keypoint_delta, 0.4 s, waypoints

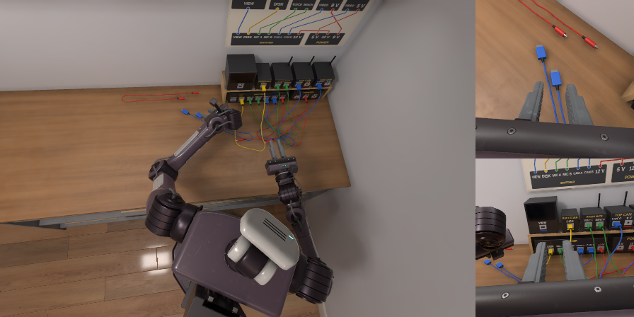R 259 889 375, -19 9 98, 98 0 19, 20. L -12 1043 572, -52 71 48, 68 0 73, 29. Base. Camera 1149, 12 94 32, 99 -12 0

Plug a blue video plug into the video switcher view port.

R500500500 L485547550470500477486499465 B500500500
